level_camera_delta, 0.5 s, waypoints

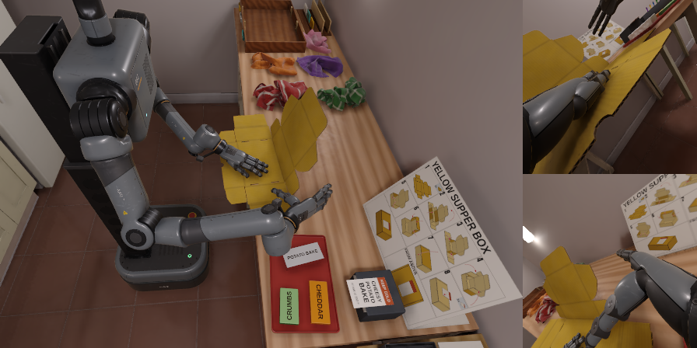R 164 769 562, -11 32 94, 99 0 12, 96, tips 19 -30 114, 33 140 100, 6 149 105, -21 138 103. L -13 973 772, 38 91 -15, -83 41 37, 28, tips 58 -103 74, 33 -143 94, 6 -154 101, -22 -145 97. Base. Camera 1743, 5 78 62, 100 -6 0

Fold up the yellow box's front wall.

R474506495484476468500t500499500i500500501m500500500r500501500 L499505501501500503498t500500500i500500503m500505506r500501500 B500500500
